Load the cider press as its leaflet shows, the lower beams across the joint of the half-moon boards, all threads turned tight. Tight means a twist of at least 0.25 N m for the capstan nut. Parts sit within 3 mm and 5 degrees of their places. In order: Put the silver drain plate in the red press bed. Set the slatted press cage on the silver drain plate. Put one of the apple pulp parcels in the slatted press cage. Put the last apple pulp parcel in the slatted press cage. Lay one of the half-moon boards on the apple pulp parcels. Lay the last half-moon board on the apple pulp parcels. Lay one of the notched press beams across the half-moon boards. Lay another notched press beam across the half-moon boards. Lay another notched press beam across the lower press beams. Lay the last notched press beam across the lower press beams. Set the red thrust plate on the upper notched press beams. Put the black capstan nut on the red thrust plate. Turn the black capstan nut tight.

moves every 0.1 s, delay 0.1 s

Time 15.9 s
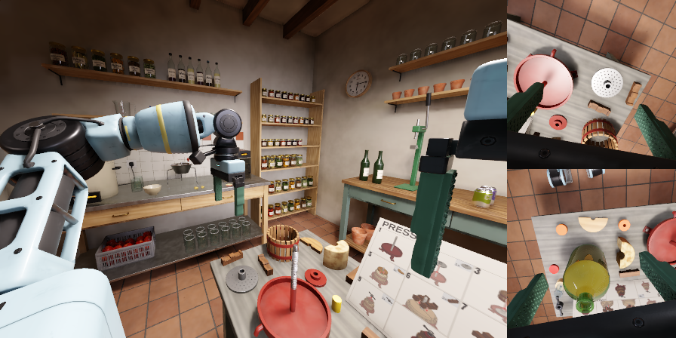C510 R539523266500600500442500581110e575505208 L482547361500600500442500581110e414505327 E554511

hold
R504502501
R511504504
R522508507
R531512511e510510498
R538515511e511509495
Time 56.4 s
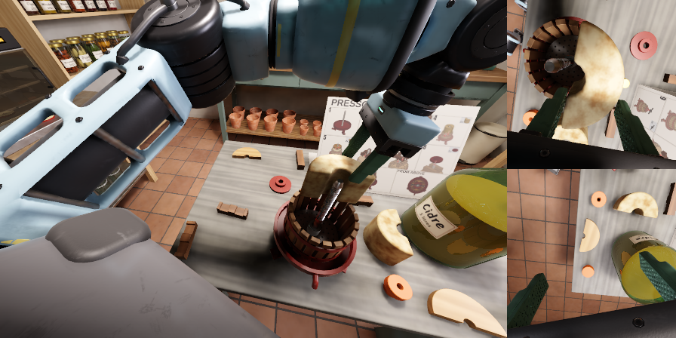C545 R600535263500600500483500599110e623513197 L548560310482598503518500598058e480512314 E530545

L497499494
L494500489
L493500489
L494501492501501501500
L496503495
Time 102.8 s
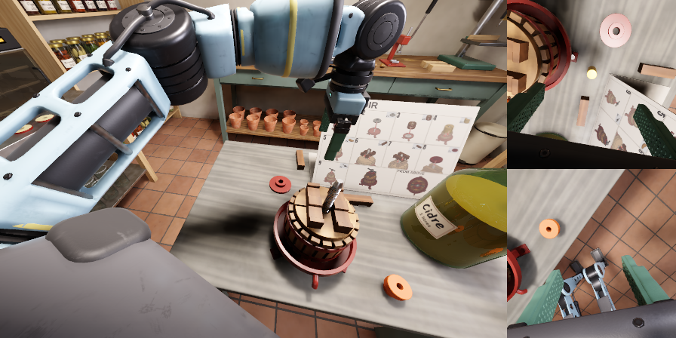C545 R589567246500600500563500422071e628530182 L545564336500600500518500598107e470514321 E530545

B503498495
B512493481
B523487463
B531482452
B532481451
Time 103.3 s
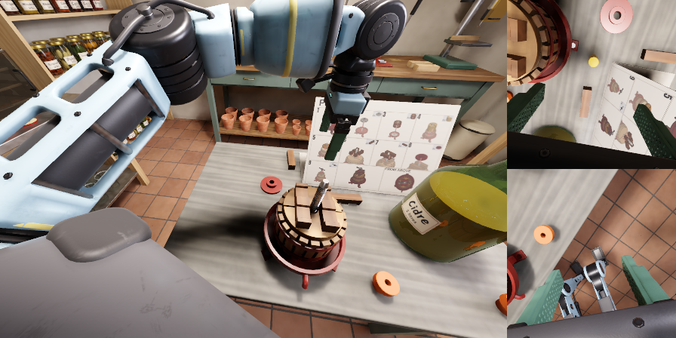C545 R589567246500600500563500422071e630530180 L546564336500600500518500598107e474514322 E530545

B525486462
B513493480
hold
hold
hold
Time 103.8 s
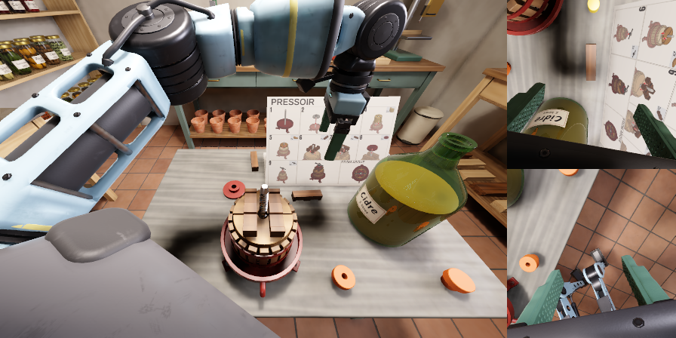C545 R589567246500600500563500422071e628530182 L545564336500600500518500598107e469514320 E530545

hold
hold
hold
hold
L500506500500506500500
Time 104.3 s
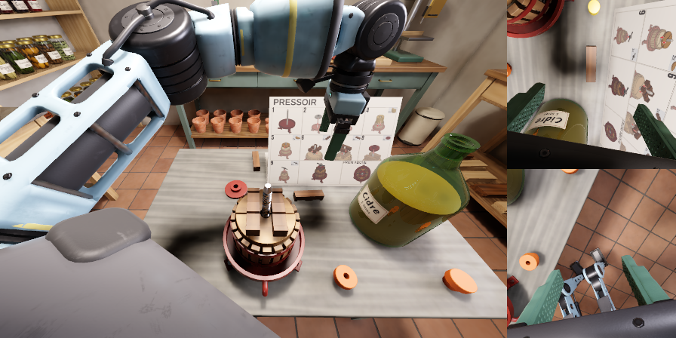C545 R589567246500600500563500422071e628530182 L545564336500600500518500598107e470514321 E530545

L501515500500513500500
L501527501500523500500
L501536500500533500500
L500539500500537500500e498519506
L500538500500538500503
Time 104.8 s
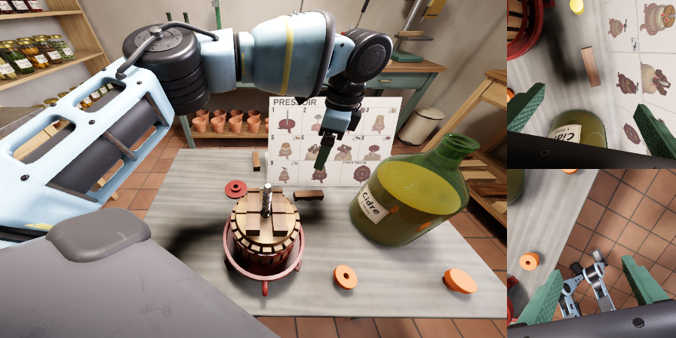C545 R589567246500600500563500422071e628530182 L546577336500600500556500583107e469523323 E530545

L500536501500538500500
L500537501500537500500
L500539501501537500500e501521503
L500540500501535500500e501520502
L501534499500527500500e502518501
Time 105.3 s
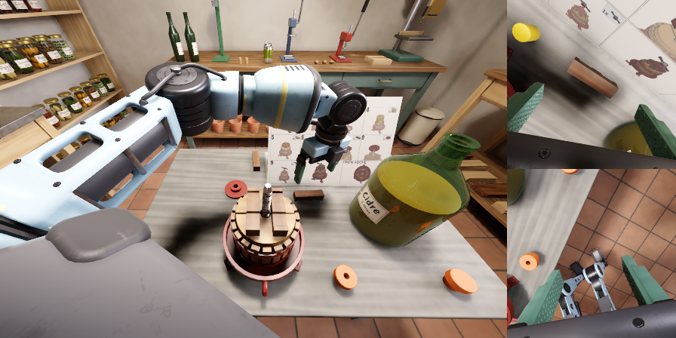C545 R589567246500600500563500422071e628530182 L546598336500600500597500526110e470535325 E530545

L500526500500517500500e501513500
L500512501
L500504500500502500500
hold
hold
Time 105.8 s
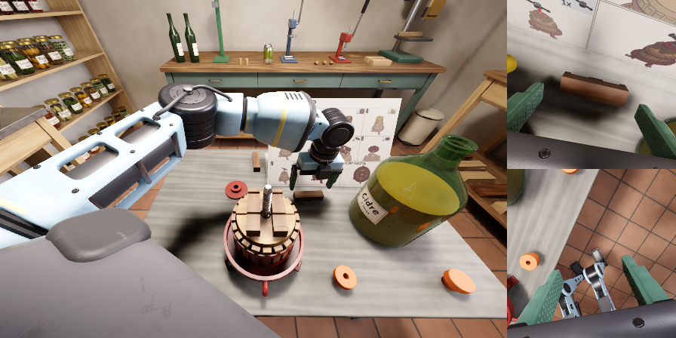C545 R589568246500600500563500422071e628530182 L546608336500600500600500504110e471539325 E530545

L502507500500499499500
L504516499
L503522499
L502522499
L501518499
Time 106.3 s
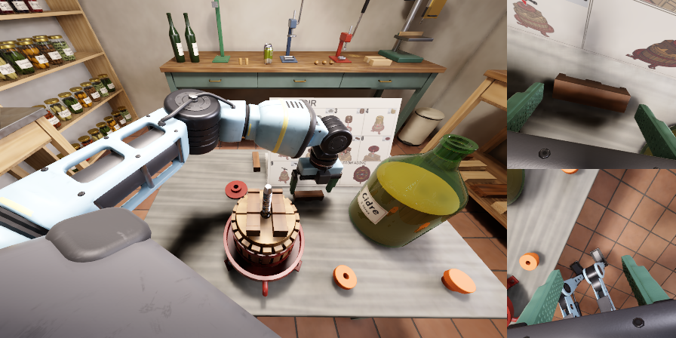C545 R589568246500600500563500422071e628530182 L547616336500600500600500505110e472544325 E530545

L500513500500500500460
L499508500500500500460
L500503500500500500460
L500500500500500500460
L500500500500500500490
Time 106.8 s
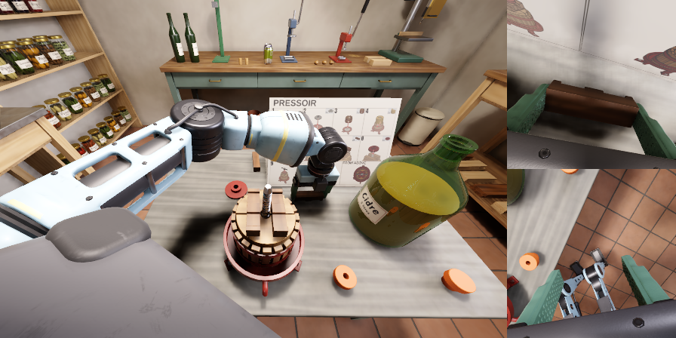C545 R589568246500600500563500422071e628530182 L547620336500600500600500505095e472547325 E530545

L500500500500500500490
L500500500500500500490
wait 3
L500489500
L500476500e497485502
L498461499500501500500e494476503
L496450497e492473503
L492442495500501500500e486469503
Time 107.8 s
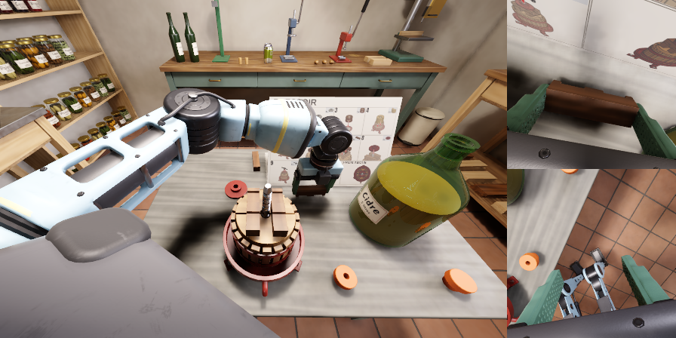C545 R589567246500600500563500422071e628530182 L546607335500600500600500504095e470537326 E530545

L486442491e482468504
L479443487499501500500e476468503
L473447483499502500500e472470503
L466455478e467475503
L461460474500502501500e462478502
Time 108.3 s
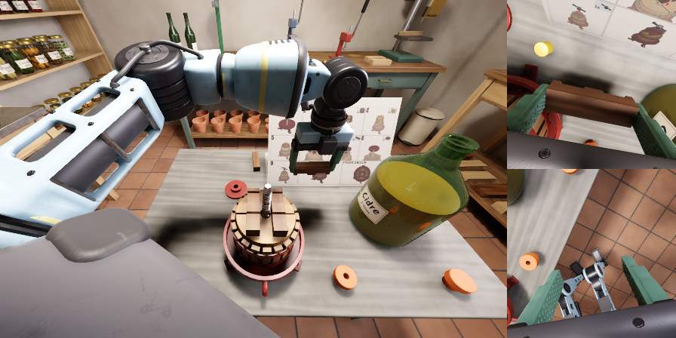C545 R589567246500600500563500422071e628530182 L536577329501600500600499502095e455521328 E530545

L455470470e459482501
L453479467e457486500
L454492467499501501500e460494500
L459502469e464499500
L473510475e478502500
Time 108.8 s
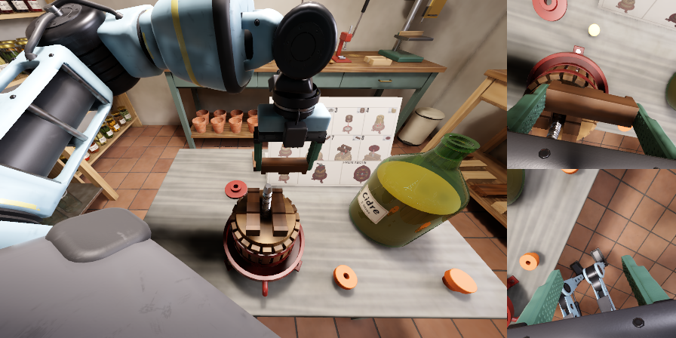C545 R589567246500600500563500422071e628530182 L511565312501600501600499499095e434514328 E530545

L486514484
L495510492
hold
hold
hold
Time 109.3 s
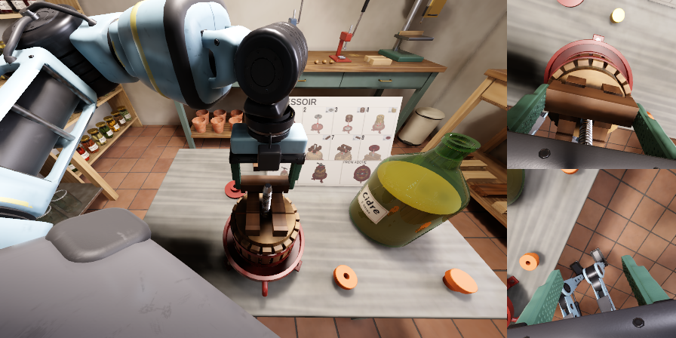C545 R589567246500600500563500422071e628530182 L506568306500600500600500499095e431515328 E530545

L501502495500501500500
L502503491
L501504492
L501505495
L500506497
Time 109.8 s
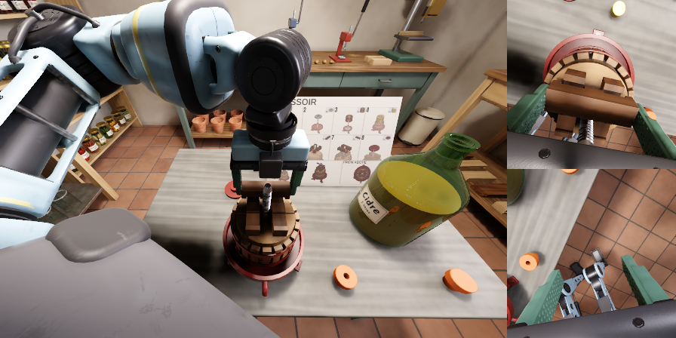C545 R589567246500600500563500422071e628530182 L506570303500600500600500499095e433516328 E530545

L500506499
L500506500
L500506500
L500506500
L500505500
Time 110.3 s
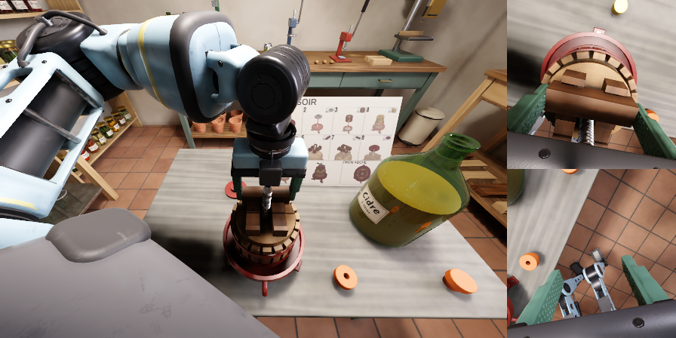C545 R589567246500600500563500422071e628530182 L506574302500600500600500499095e433517329 E530545

L500503500
L500501500500500500512
hold
hold
hold
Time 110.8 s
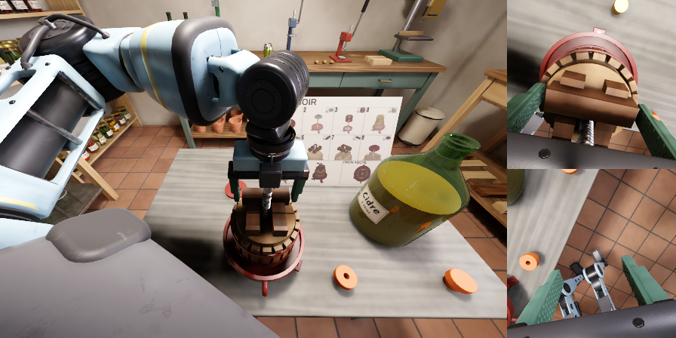C545 R589567246500600500563500422071e628530182 L506574302500600500600500499107e433518329 E530545

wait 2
L500490500
L499479501500499500500e497488496
L492471506499496500500e488487495
L483469513498491500500e476491495
L471478525497485499500e463499494
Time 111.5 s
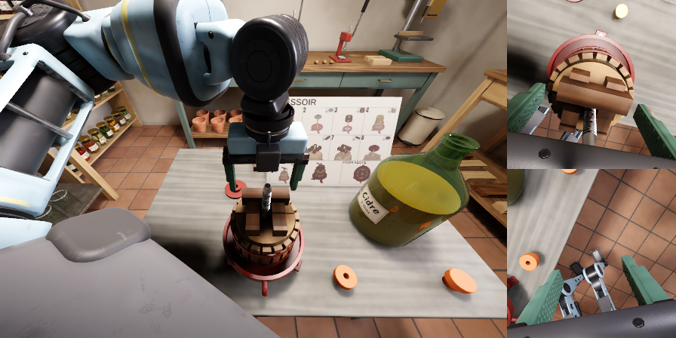C545 R589567246500600500563500422071e628530182 L503563306500600498600500505107e428513327 E530545

L463490536496480499500e454509494
L464498544495477499500e455515494
L470502549495475499500e465515494
L478506552495473498500e476512495
L485509555495472497500
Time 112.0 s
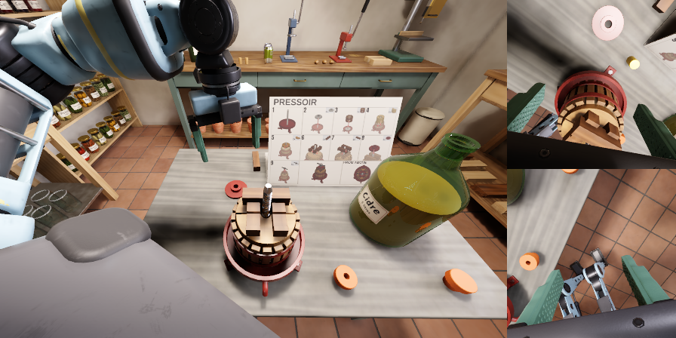C545 R589567246500600500563500422071e628530182 L486562330506599490588499548107e407520324 E530545

L494514556495472497500
L502519556496471496503
L511523554497470495500
L517526551497471495500e519509509
L523531547498472495500e524509510
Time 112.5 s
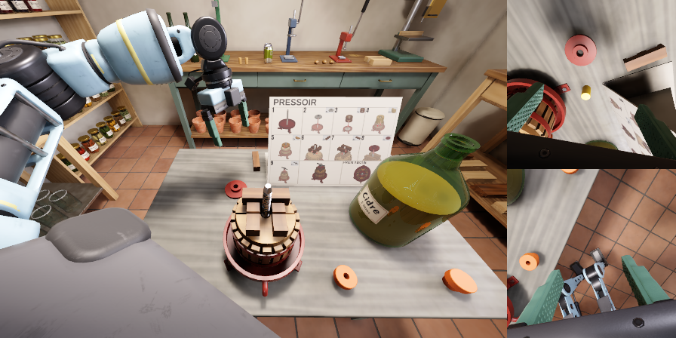C545 R589567246500600500563500422071e628530182 L488572359520597488550500587110e411526327 E530545

L526535543499472495500e525513510
L527541538499474495500e524518509
L526545532500476495500e522520507
L521547523501479495500e515520505
L516545514501483496500e510519503
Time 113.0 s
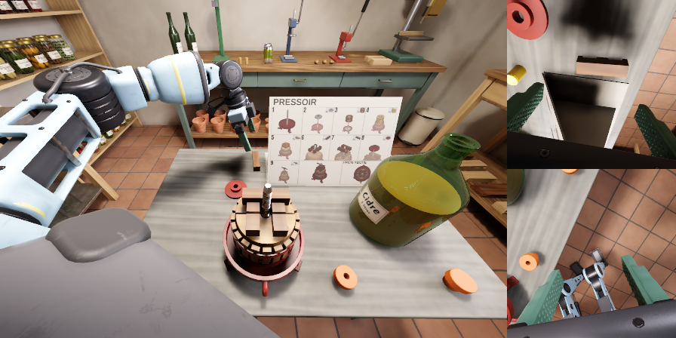C545 R589567246500600500563500422071e628530182 L500594378531595498505500600110e423535331 E530545

L510536507501489497500e506515502
L506525503501494498500
L502513500501497499500
hold
hold
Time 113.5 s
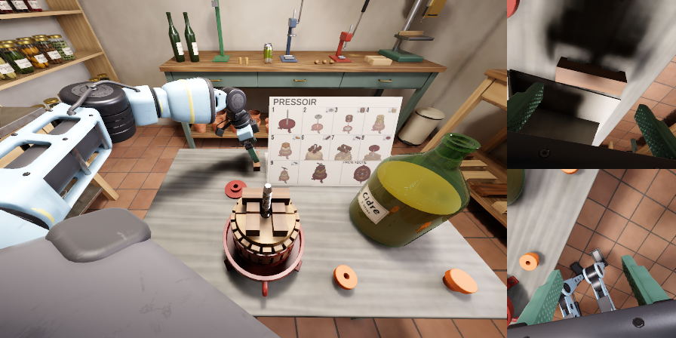C545 R589567246500600500563500422071e628530182 L503606380534594503493499600110e424540332 E530545

L501500500
L501502500
L501509499499501500500
L502517498
L502522498
L501522499
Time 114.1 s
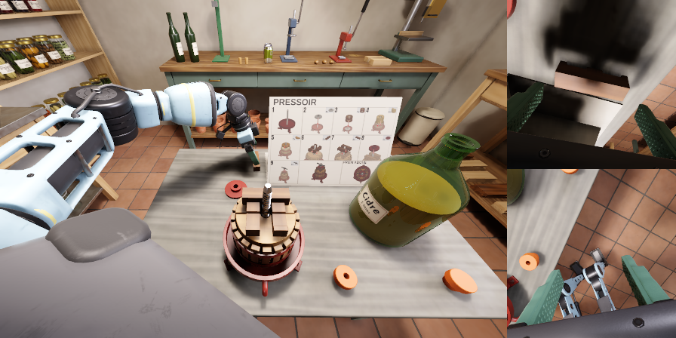C545 R589567246500600500563500422071e628530182 L503611380534594502493500600110e425544332 E530545

L500518500
L501513500500501500460
L500508500500501500460
L500504500500500500460
L499502500500500500490
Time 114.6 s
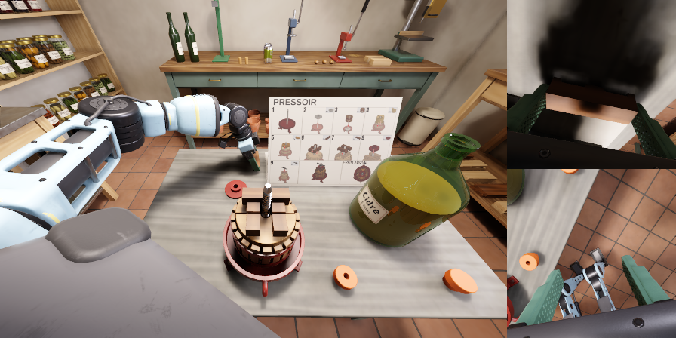C545 R589567246500600500563500422071e628530182 L504618380534594502494500600095e427547332 E530545

L499502500500500500490
L499502500500500500490
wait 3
L499492500
L499480499e495486499
L496463497500502500500e491479499
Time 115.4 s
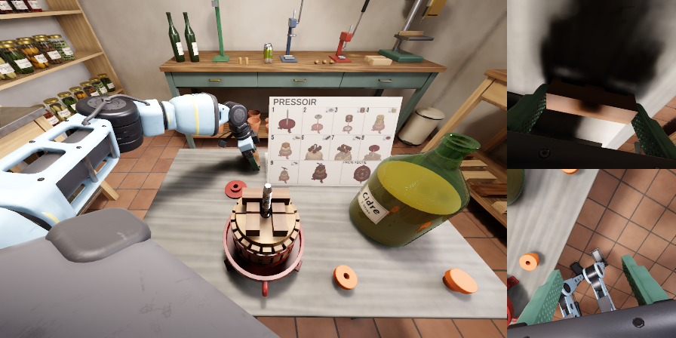C545 R589567246500600500563500422071e628530182 L503615379535594502494500600095e425545332 E530545

L492452494500506500500e487478498
L486447489500511500500e483478497
L483446483500514500500e478477494
L482447476499517500500
L484449470499519501500
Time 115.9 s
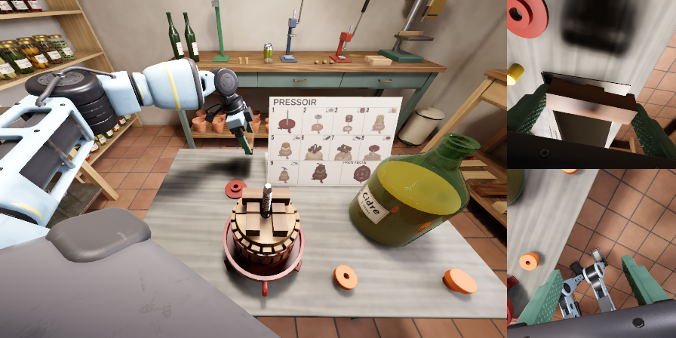C545 R589567246500600500563500422071e628530182 L496587372534594495515500599095e415533329 E530545

L488452463500520501500
L492455458500521500500
L495459453499523500500e489484493
L498464449499524501500
L501468446499524501500
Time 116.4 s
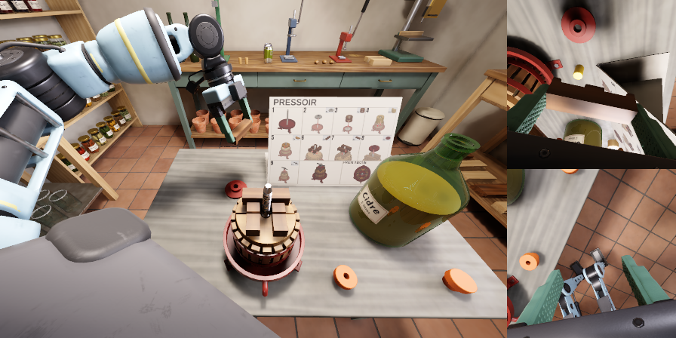C545 R589567246500600500563500422071e628530182 L492563349529594482553500585095e407525325 E530545

L502472444499524500500
L502476442499524500500e500489497
L501480440499524500500e504488498
L501483439499524500500e506489499
L502486439499524500500e508489500
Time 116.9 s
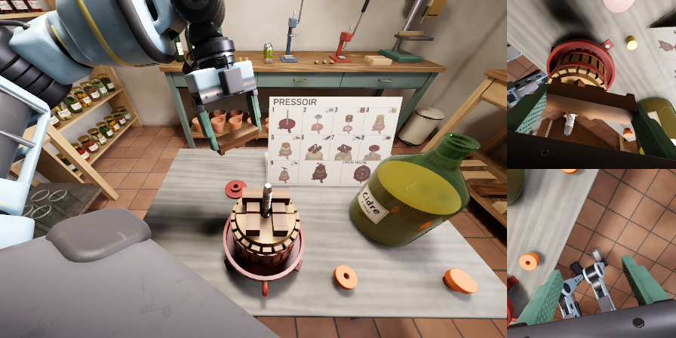C545 R589567246500600500563500422071e628530182 L492550317518594471584500554095e408519324 E530545

L503490439500523500500
L507493439500521500500
L516497441499520500500
L524502448499519501500e544485505
L530513465499518501500e547492506
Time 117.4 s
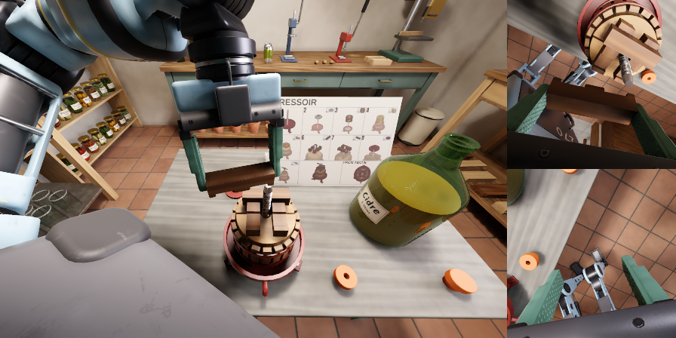C545 R589567246500600500563500422071e628530182 L499548284504594467599501513095e423512326 E530545

L531524484499516500500e543504507
L520536502499511499500e525517508
L507542512499505499500e505523508
L500536512
L499524508
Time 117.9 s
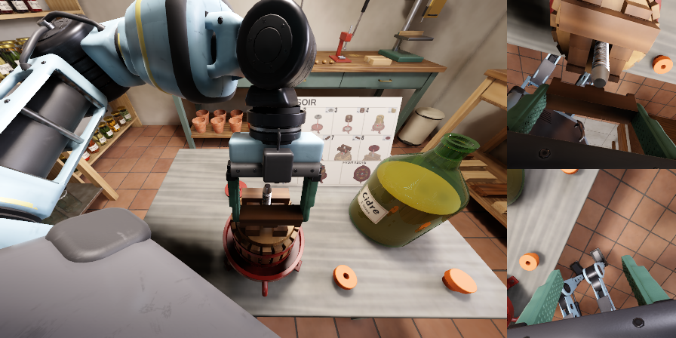C545 R589567246500600500563500422071e628530182 L506566286500594465600500500095e434520329 E530545

L500512504501501500500
hold
hold
hold
L499501505500499500500
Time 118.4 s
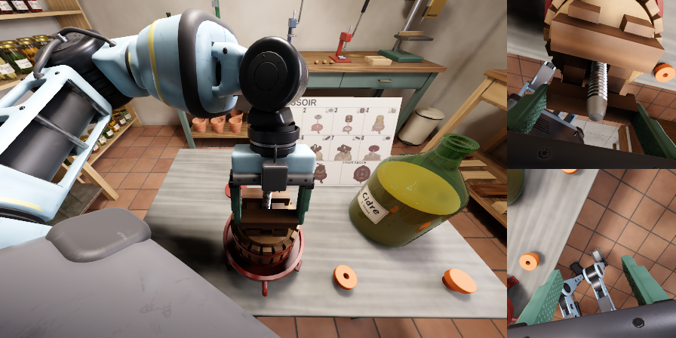C545 R589567246500600500563500422071e628530182 L506569287499594466600500499095e433522330 E530545

L498503510
L499505508500499500500
L500506504
L500506501
L500506500
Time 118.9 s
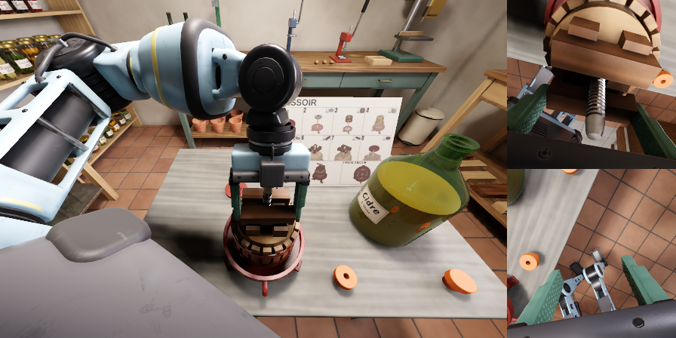C545 R589567246500600500563500422071e628530182 L506571290500594466600500500095e432524330 E530545

L500506500
L500506500
hold
L500501500500500500512
hold
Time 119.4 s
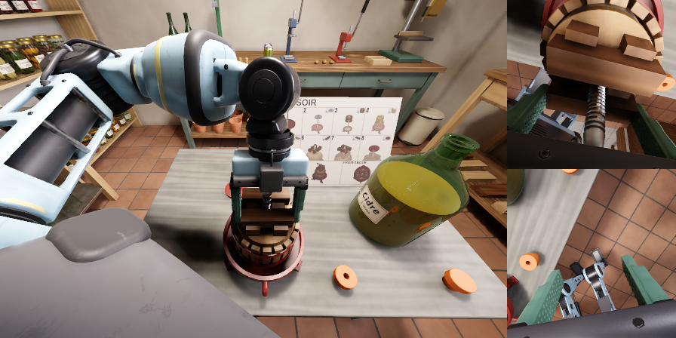C545 R589567246500600500563500422071e628530182 L506574290500594466600500500103e432525331 E530545

hold
hold
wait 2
L500490500e499491498
L499479501
L496469508501499500500
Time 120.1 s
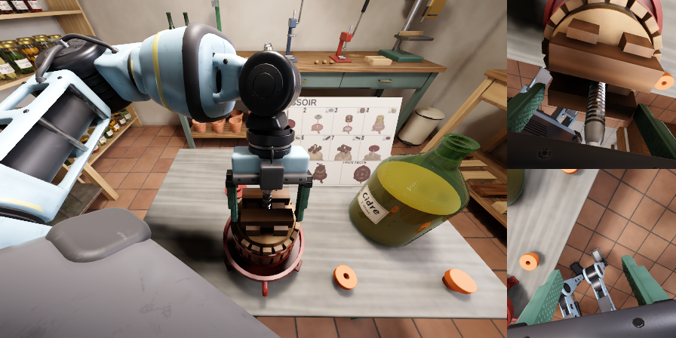C545 R589567246500600500563500422071e628530182 L506569290500594466600500500107e432522330 E530545

L492467518502497500493
L486479535504495500500
L481495549506494500482e472500496
L478507555507492501500e471505496
L478514555507492501488e476509497
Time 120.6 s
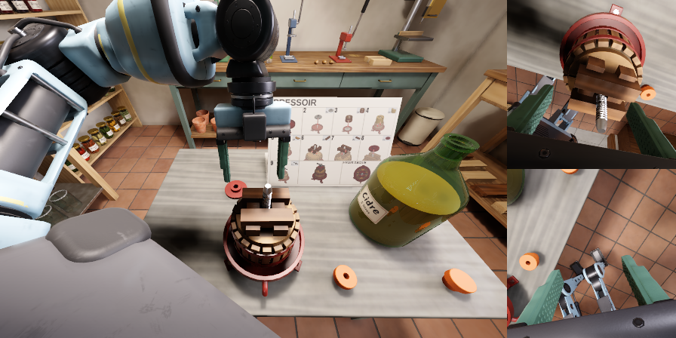C545 R589567246500600500563500422071e628530182 L498561310503597474599500510089e420520328 E530545

L479522552508492501500e478514498
L480529549508491502489e482513498
L482538545508491502500e486516499
L485543540509491502500e487516499
L488549533508491502500e491516500
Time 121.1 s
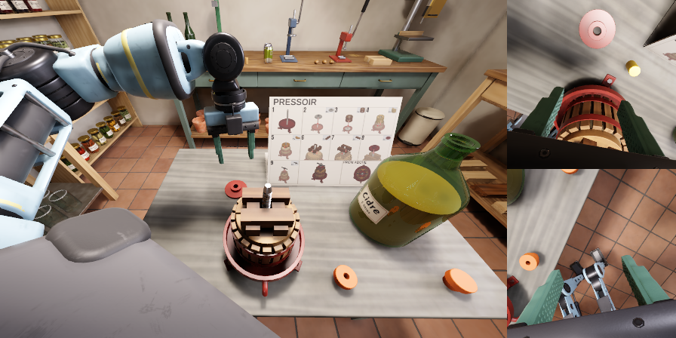C545 R589567246500600500563500422071e628530182 L488578336503599489596500526065e410528327 E530545

L491552525507492502500
L494552517506494502500
L497549510505495502500
L499538505504496501500
L500525502503498500500
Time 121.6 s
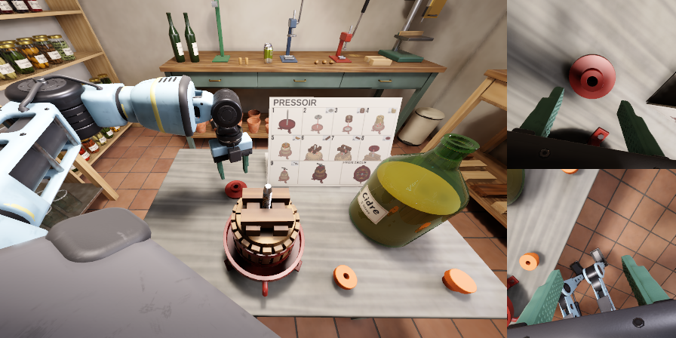C545 R589567246500600500563500422071e628530182 L485604345500600498593500537065e410538328 E530545

L500513500
hold
hold
hold
L501508498e503500501
L501516498500499501500e505501502
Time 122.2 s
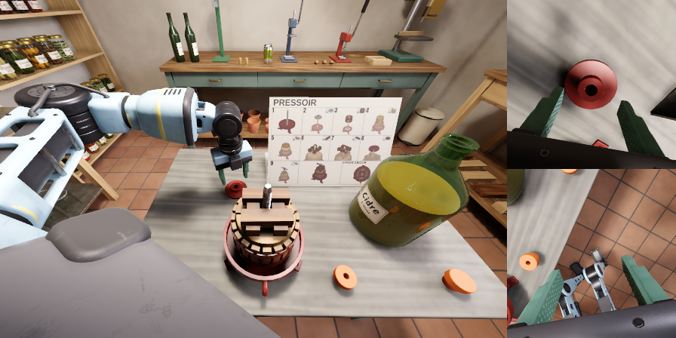C545 R589567246500600500563500422071e628530182 L485608345501600500593499538065e410539328 E530545

L501519498e505506502
L500519500e503508501
L500517500
L500513500500500500460
L500507500500500500460
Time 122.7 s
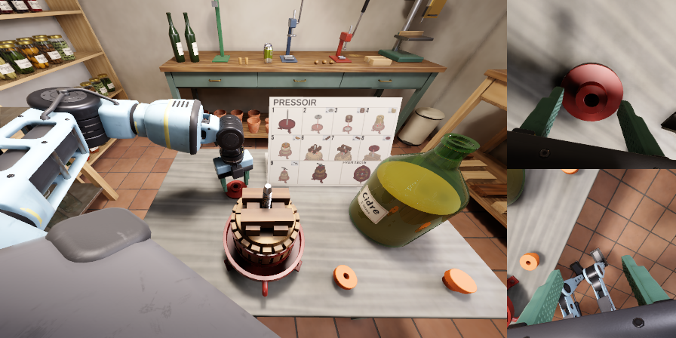C545 R589567246500600500563500422071e628530182 L485618344500600500592500538065e412543329 E530545

L500502500500500500460
L500501500500500500460
L500501500500500500462
hold
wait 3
L500490500
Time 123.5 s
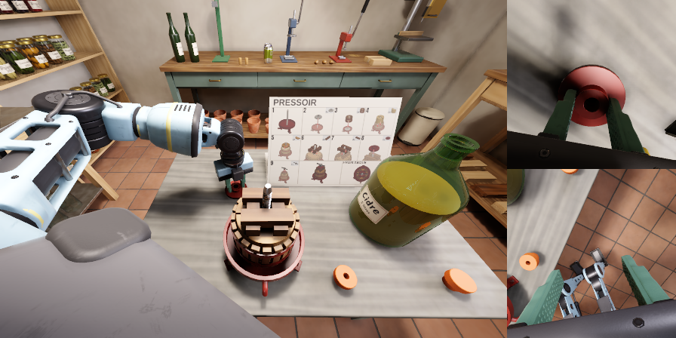C545 R589567246500600500563500422071e628530182 L485619344500600500592501538037e412543329 E530545

L500476499
L501458499501498499500
L501445497500495499500e494477497
L503438494500494500500e498475498
L505437491500494500500e500474497
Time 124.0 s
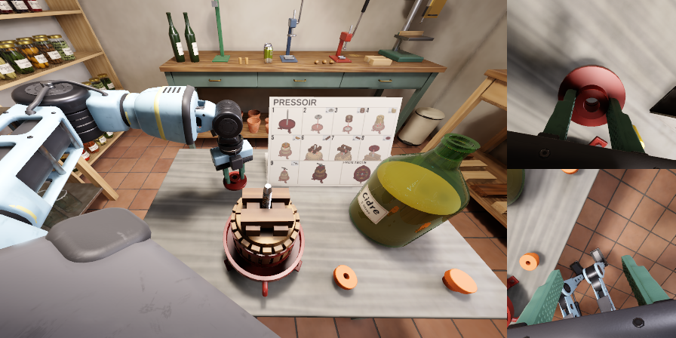C545 R589567246500600500563500422071e628530182 L485599343500600500590500543037e410534328 E530545

L506438486500493500500e503473497
L508438482500492500500e506473497
L511440476500492500500e511475498
L514444471500492500500e513472497
L516449464500492500500
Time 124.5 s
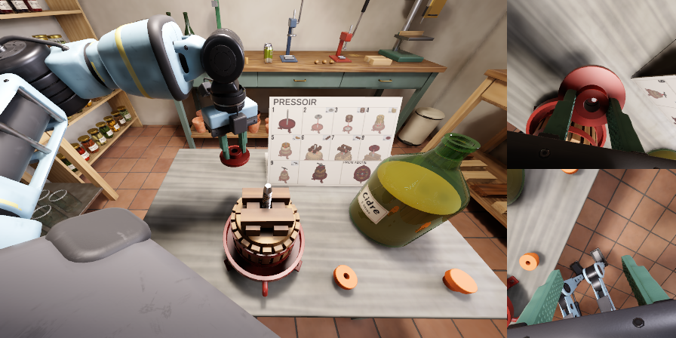C545 R589567246500600500563500422071e628530182 L489567333500600500584500555037e414520326 E530545

L519455458500492500500
L522463452500492500500
L524472449500493500500e528472494
L523484449500494500500e528474493
L522495452499495500500e528480494
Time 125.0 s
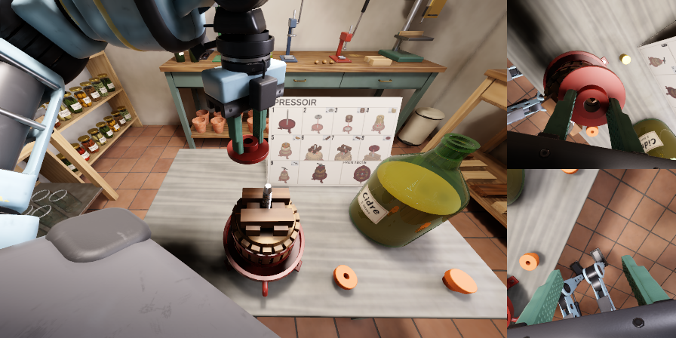C545 R589567246500600500563500422071e628530182 L500547309500600501575499566037e427505323 E530545

L515506466499496500500e521492498
L509512482e513504503
L504509493
hold
hold
